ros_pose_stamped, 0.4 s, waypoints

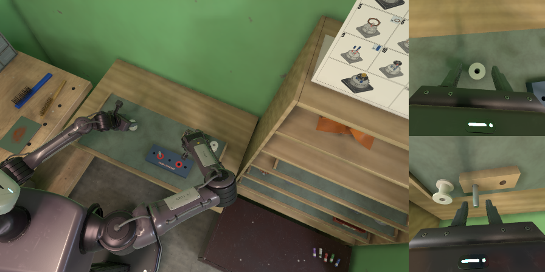R 580 -392 86, 52 -17 -84, 31 95 0, 36. L 608 -38 96, 53 -25 -81, -44 -90 0, 62. Base. Camera 42 -389 1282, 42 -2 -91, 13 -99 8
right_pose: {position: {x: 0.5798, y: -0.3923, z: 0.0865}, orientation: {x: 0.153, y: 0.946, z: -0.045, w: 0.282}}
right_gripper: {position: 0.0358}
left_pose: {position: {x: 0.6081, y: -0.0377, z: 0.0963}, orientation: {x: 0.927, y: -0.216, z: 0.300, w: 0.068}}
left_gripper: {position: 0.0617}
base: {forward: 0.0000, left: 0.0000, turn_left: 0.000}

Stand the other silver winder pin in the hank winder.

right_pose: {position: {x: 0.5839, y: -0.3932, z: 0.0571}, orientation: {x: 0.153, y: 0.946, z: -0.045, w: 0.282}}
right_gripper: {position: 0.0000}
left_pose: {position: {x: 0.6083, y: -0.0376, z: 0.0963}, orientation: {x: 0.927, y: -0.216, z: 0.299, w: 0.068}}
base: {forward: 0.0002, left: 0.0000, turn_left: 0.000}
